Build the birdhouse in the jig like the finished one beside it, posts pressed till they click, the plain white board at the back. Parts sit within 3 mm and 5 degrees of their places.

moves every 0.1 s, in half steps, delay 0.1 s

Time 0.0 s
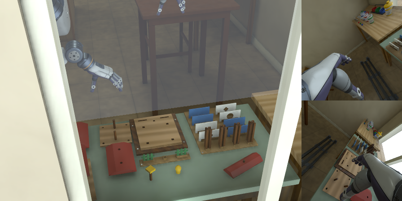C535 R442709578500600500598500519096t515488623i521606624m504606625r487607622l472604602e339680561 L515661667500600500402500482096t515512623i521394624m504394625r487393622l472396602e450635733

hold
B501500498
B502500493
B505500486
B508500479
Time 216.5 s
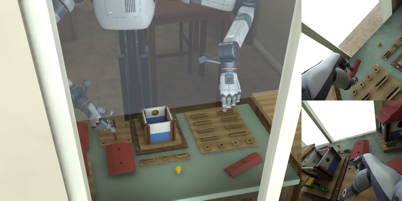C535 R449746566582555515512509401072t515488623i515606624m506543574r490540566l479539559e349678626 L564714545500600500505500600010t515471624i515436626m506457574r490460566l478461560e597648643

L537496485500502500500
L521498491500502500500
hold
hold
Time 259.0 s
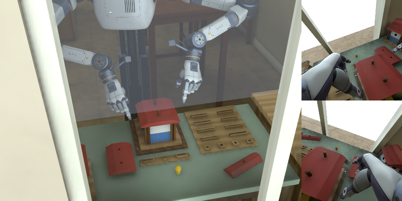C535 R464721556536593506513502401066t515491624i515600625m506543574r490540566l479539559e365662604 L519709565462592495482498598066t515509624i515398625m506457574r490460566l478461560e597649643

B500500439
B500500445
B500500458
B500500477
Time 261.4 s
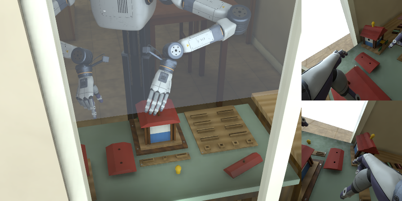C535 R434719556525597498485502401066t515491624i515600625m506543574r490540566l479539559e353659622 L488711552466594504518502598096t515536606i521370607m504370608r487369605l469375583e582653613

R474476480506518531500 L461508468490538493500
R478478481505516526500e531468469 L463510469490538493500
R481482484504512522500 L463510469490538493500
R488488490503506513500 L463512467490538493500
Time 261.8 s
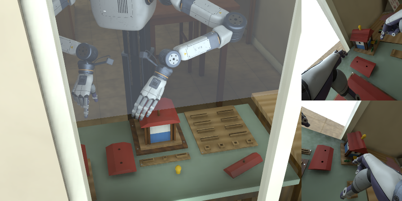C535 R428714552506600499474501404066t515491624i515600625m506543574r490540566l479539559e358653616 L481713546472596506543507590096t515536606i521370607m504370608r487369605l469375583e577658606

R495496496500502506500 L463510467490538493500
L463510469490540493500
L463510469490538493500
L463512469490538493500
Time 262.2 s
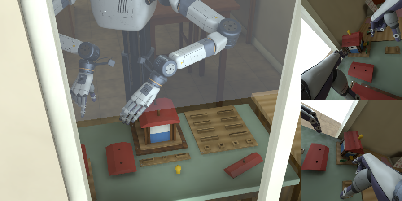C535 R426713551500600500471500404066t515491624i515600625m506543574r490540566l479539559e360651614 L474715539478597506565510575096t515536606i521370607m504369608r487369605l469375583e570661599

R502500501 L465512469490538493500
L465514469490540493500
L465516469490538493500
L466520472490538491500
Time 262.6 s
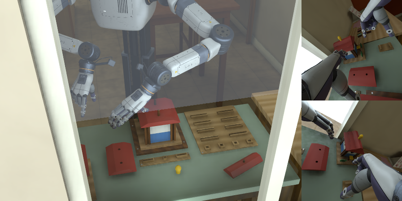C535 R426713551500600500471500404066t515491624i515600625m506543574r490540566l479539559e360651614 L467717533484599505583510555096t515536606i521370607m504369608r487369605l469375583e561664592

L466522472488538492500
L470528475490538493500
L472536475490536493500
L473554478493528494500e441518480
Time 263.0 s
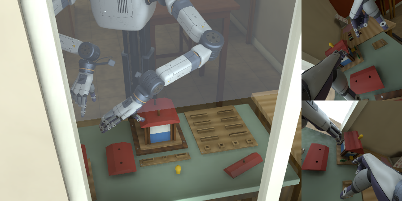C535 R426713551500600500471500404066t515491624i515600625m506543574r490540566l479539559e360651614 L461722528490600501594509532096t515536606i521370607m504369608r487369605l469375583e550667586

L475572478495518496500e445526489
L483582485e455532498
L492580492e465534505
L499570498
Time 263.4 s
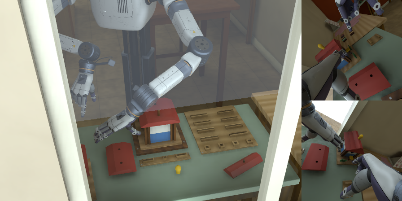C535 R426713551500600500471500404066t515491624i515600625m506543574r490540566l479539559e360651614 L456734524493600499598507518096t515536606i521370607m504369608r487369605l469375583e539672583

L500556500
L499544502
L500528500
L500516500
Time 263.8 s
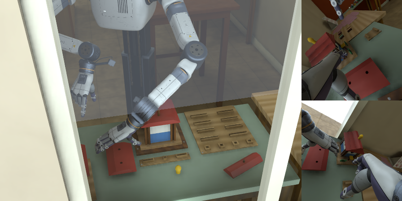C535 R426713551500600500471500404066t515491624i515600625m506543574r490540566l479539559e360651614 L456746523493600499598507518096t515536606i521370607m504369608r487369605l469375583e534677585

hold
hold
L500502500t500499501i500501501m500501501r500502501l500501501
L501510498t500492508i500512510m500512510r500513510l503510511
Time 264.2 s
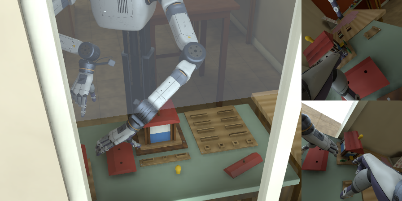C535 R426713551500600500471500404066t515491624i515600625m506543574r490540566l479539559e360651614 L456748523493600499598507518096t515536606i521370607m504369608r487369605l469375583e533678585

L501518498t500488510r500512510
L500526500i500512509m500513509r500512509l502509509
L500528500t500492505m500506504r500505504l500505504
L502532501t500495503i500505503m500505503r500504503l500504503
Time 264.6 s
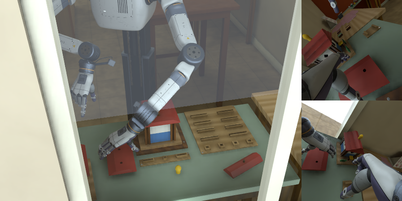C535 R426713551500600500471500404066t515491624i515600625m506543574r490540566l479539559e360651614 L456752523493600499598507518096t515525615i521383617m504383619r487383615l472385595e532680585

L500530500t500496502i500503502
L499528502t500500501i500501500m500501500
L500524500t500503498i500503502m500502501
L501518498t500503499i500500501m500500501
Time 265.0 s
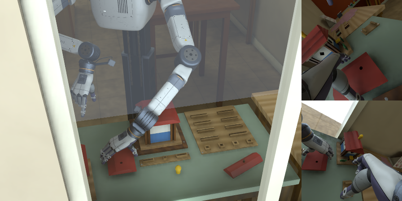C535 R426713551500600500471500404066t515491624i515600625m506543574r490540566l479539559e360651614 L456757523493600499598507518096t515521618i521387619m504386620r487385618l472388597e529682586

L498514499t500499500i500499499m500499500
L500508500t500493503i500502500m500501500
Lt500497501i500501500m500501500
Lt500497501i500503501m500502500
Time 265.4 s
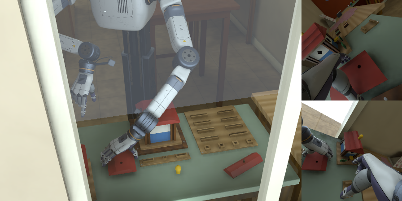C535 R426713551500600500471500404066t515491624i515600625m506543574r490540566l479539559e360651614 L456760523493600499598507518096t515519619i521388620m504386621r487386618l472388597e527684587

Lt500502499i500499500m500499500
Lt500501500
hold
Li500499500
Li501506502m500506501r500506502
Lm499506501r499506502
Li502506502m499506501r497506502
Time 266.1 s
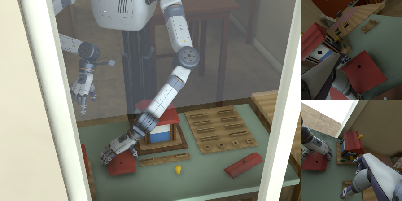C535 R426713551500600500471500404066t515491624i515600625m506543574r490540566l479539559e360651614 L456760523493600499598507518096t515520619i522390621m504389622r487389619l472388597e527684587

Li501506502m499506501r497506502
Li501506502m500506501r498506502
Li500506502m500505501r499506502
Li500506501m500505501r500506501
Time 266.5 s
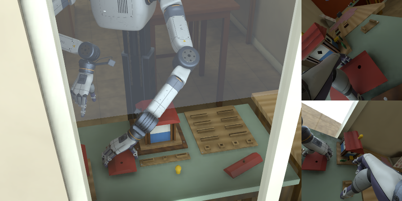C535 R426713551500600500471500404066t515491624i515600625m506543574r490540566l479539559e360651614 L456760523493600499598507518096t515520619i523396623m503396623r485396621l472388597e527684587

Li500506501m500505501r500506501
Li500506501m500505501r500506501
Li500506501m500505500r500506501
Li500506501m500505500r500506501
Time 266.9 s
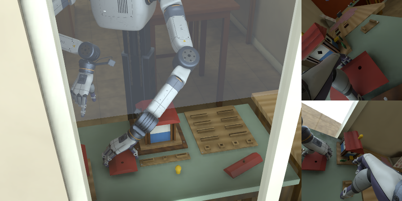C535 R426713551500600500471500404066t515491624i515600625m506543574r490540566l479539559e360651614 L456760523493600499598507518096t516522618i523400624m503400624r485400622l472389597e527684587

hold
hold
L500498500
L500492500
L500484500
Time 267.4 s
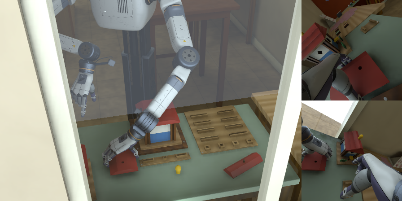C535 R426713551500600500471500404066t515491624i515600625m506543574r490540566l479539559e360651614 L456760523493600499598507518096t516523617i523401624m503401623r485402622l472389597e527684587

L501476498
L500472500
L500472500
L500480500
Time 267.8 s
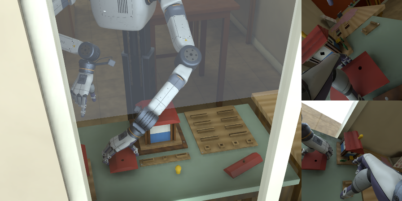C535 R426713551500600500471500404066t515491624i515600625m506543574r490540566l479539559e360651614 L456756523493600499598507518096t516524617i523401624m503401623r485402622l472389597e529682586

hold
hold
hold
L498478499e512484493
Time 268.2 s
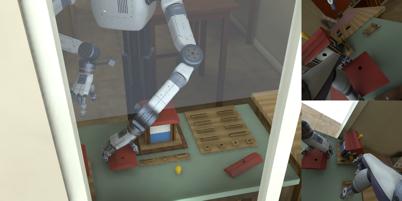C535 R426713551500600500471500404066t515491624i515600625m506543574r490540566l479539559e360651614 L456754523493600499598507518096t516524617i523401624m503401623r485402622l472389597e531681586

L500456500
L500430500
L503418503
L508398508
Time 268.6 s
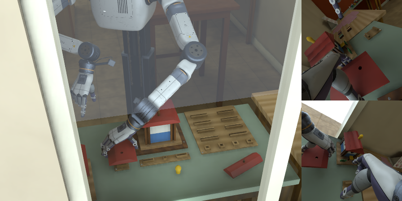C535 R426713551500600500471500404066t515491624i515600625m506543574r490540566l479539559e360651614 L456745523493600499598507518096t516524617i523401624m503401623r485402622l472389597e534678585

L518392517
L536400535e576450511
L552412552
L566432568
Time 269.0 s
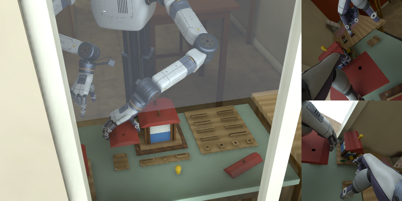C535 R426713551500600500471500404066t515491624i515600625m506543574r490540566l479539559e360651614 L461725528493600498598507518096t516524617i523401624m503401623r485402622l472389597e545669584

L572446576
L578458580
L577462582499502502500
L576466579
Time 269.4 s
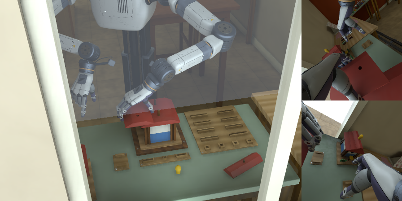C535 R426713551500600500471500404066t515491624i515600625m506543574r490540566l479539559e360651614 L475714542493600498598507518096t516524617i523401624m503401623r485402622l472389597e564661593

L574470577
L568488569
L558506560
L542528543
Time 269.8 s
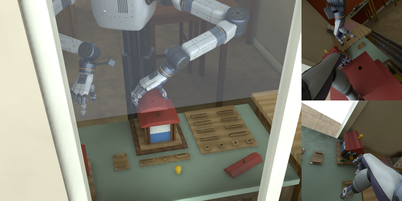C535 R426713551500600500471500404066t515491624i515600625m506543574r490540566l479539559e360651614 L489710557492600497598508517096t516524617i523401624m503401623r485402622l472389597e579651607

L524540525
L510542509
L502532501
L500518500
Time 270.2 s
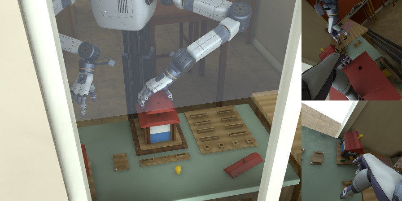C535 R426713551500600500471500404066t515491624i515600625m506543574r490540566l479539559e360651614 L493717562492600498598508517096t516524617i523401624m503401623r485402622l472389597e583648612

L500506500
hold
hold
hold
L500500500
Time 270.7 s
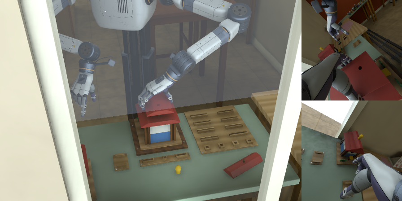C535 R426713551500600500471500404066t515491624i515600625m506543574r490540566l479539559e360651614 L493719561492600498598508517096t516524617i523401624m503401623r485402622l472389597e583649612

L500500500502500501500
L500502500
L500504500
L500506500
L500506500
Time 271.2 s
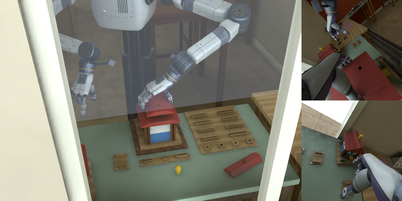C535 R426713551500600500471500404066t515491624i515600625m506543574r490540566l479539559e360651614 L493719561492600499598508517096t516524617i523401624m503401623r485402622l472389597e583650612

L500506500
L500508500
L500508500
L499510502
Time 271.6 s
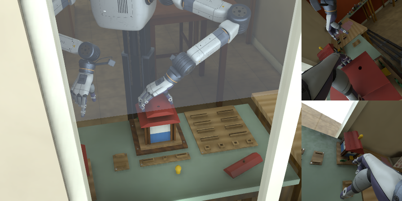C535 R426713551500600500471500404066t515491624i515600625m506543574r490540566l479539559e360651614 L493720561492600499598508517096t516524617i523401624m503401623r485402622l472389597e582650612

L499512502
L500516500
L500516500
L500514500e497500495
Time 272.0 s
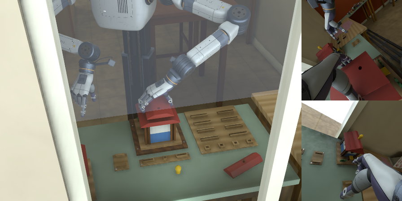C535 R426713551500600500471500404066t515491624i515600625m506543574r490540566l479539559e360651614 L493723562492600499598508517096t516524617i523401624m503401623r485402622l472389597e582651612

hold
L501502498
hold
hold
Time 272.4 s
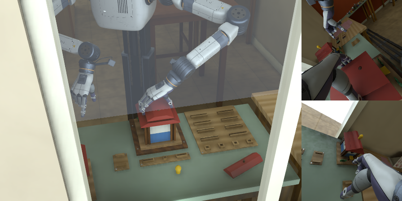C535 R426713551500600500471500404066t515491624i515600625m506543574r490540566l479539559e360651614 L493725561492600499598508517096t516524617i523401624m503401623r485402622l472389597e582651611

hold
Lt499498501i500502500m500502500r500502500
Lt501500500i500500501m500501500r500500501
Lt500502499i500498500m500498500r500498500l500498498
Lt504504497i500496500m500495500r500496500l500496497
Lt501507494i500487497m500484496r501490497l500494495
Lt497511489i499478489m501480492r501481491l499492492
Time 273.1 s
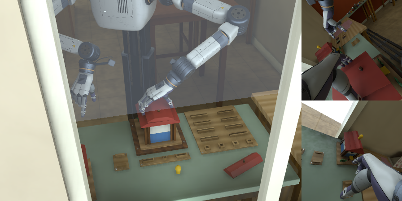C535 R426713551500600500471500404066t515491624i515600625m506543574r490540566l479539559e360651614 L493725561492600499598508517096t517526616i523399624m503399624r485400622l471387595e582652611

Lt497505495r501484492l500495495
Lt498499500i498490492m501491494r502490494
Lt499495505m500496498r501493496l501501501
Lt499495504i499500500
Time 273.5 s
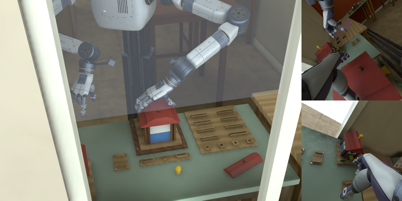C535 R426713551500600500471500404066t515491624i515600625m506543574r490540566l479539559e360651614 L493725561492600499598508517096t516534609i522378614m504379616r486382614l471379588e582652611

Lr500497498
hold
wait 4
L500496500
L500492500
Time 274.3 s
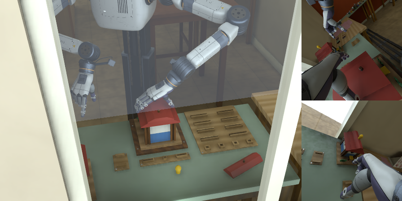C535 R426713551500600500471500404066t515491624i515600625m506543574r490540566l479539559e360651614 L493725561492600499598508517096t515529613i521378614m504377615r487377611l471381590e582652611

L500480500
L500464500
L500448500
L500440500
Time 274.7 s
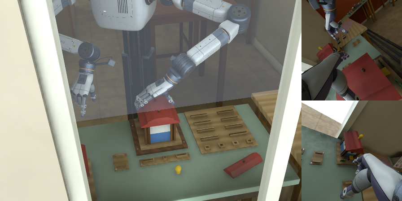C535 R426713551500600500471500404066t515491624i515600625m506543574r490540566l479539559e360651614 L493720561492600499598508517096t515529613i521378614m504377615r487377611l471381590e582650611

L501450502
L500472500
hold
hold
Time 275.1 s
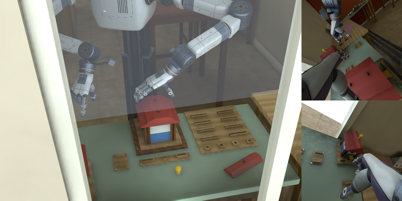C535 R426713551500600500471500404066t515491624i515600625m506543574r490540566l479539559e360651614 L493712562492600499598508517096t515529613i521378614m504377615r487377611l471381590e584647613

hold
hold
Lt500498502i499502502m500508502r500502501
Lt501494505i497507506m500538502r500519504l500507506
Lt501489507i495512508m501567483r501563495l503538516
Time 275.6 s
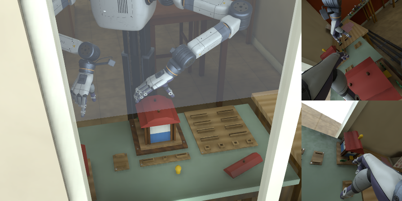C535 R426713551500600500471500404066t515491624i515600625m506543574r490540566l479539559e360651614 L493712561492600499598508517096t515528614i521379614m504379615r487378612l471381590e584647612

Lt499486508i495514508m502565463r502576469l506571501
Lt500489506m502540460r502557453l507570468
Lr502523460l505541457
Lr501504481l502511470
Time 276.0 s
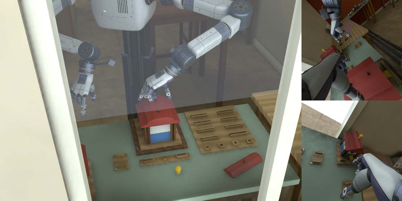C535 R426713551500600500471500404066t515491624i515600625m506543574r490540566l479539559e360651614 L493712561492600499598508517077t515515622i515393623m505453585r489456586l477451593e584647612

Lm500501496l500500488
L500498500t500490502i500505501r500500498l501499495
L505484495500490500500t500484502i500512501
L515470490500480500500i500512500
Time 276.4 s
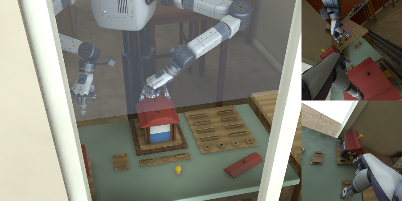C535 R426713551500600500471500404066t515491624i515600625m506543574r490540566l479539559e360651614 L493712562492600499598508517069t515511623i515398625m506457574r490460567l478461561e584647612

L536476481501470498500i500508499
L554494471502464499500i500509499
L566512464502460499500t500499498i500513500
L566524462502458501500t500493499i500513500
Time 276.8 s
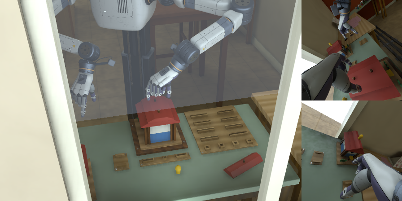C535 R426713551500600500471500404066t515491624i515600625m506543574r490540566l479539559e360651614 L499708558493600498594507534046t516495625i515412625m506457574r490460566l479461560e586642616

L566530464502458501500t500490499i500512500
L563532466501460498500t500489500i500507500
L563532466501460498500t500489500i500505500
L563530466501460498500t500490500i500504500
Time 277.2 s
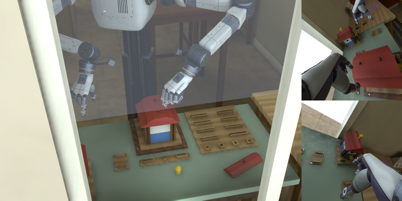C535 R426713551500600500471500404066t515491624i515600625m506543574r490540566l479539559e360651614 L512713551494600498580506559030t516487624i515427625m506457574r490460566l479461560e589638620

L563530466502460499500t500501500i500502500
L563532466502460499500t500497499i500508499m500500499r500500498l500500499
L563534466501460498500t499500500i500501500m500500501r501500500
L563532466501458498500t500493499i500505499m501500500r500500499
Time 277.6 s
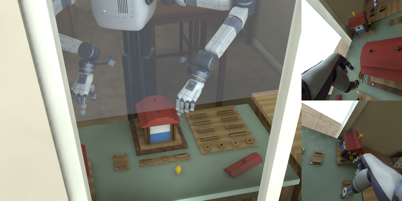C535 R426713551500600500471500404066t515491624i515600625m506543574r490540566l479539559e360651614 L525719544495600498562505578022t515481624i515430625m506457574r490460566l479461560e589637622

L563530466501458498500t500497500i500498500m500499501r500500501
L564530464502458499500i500503500
L564532464502460501500t500495499i500506499m500500498r500500498l500500499
L564530464500460500500t500499500i499500500m500500501r500499500l500500501
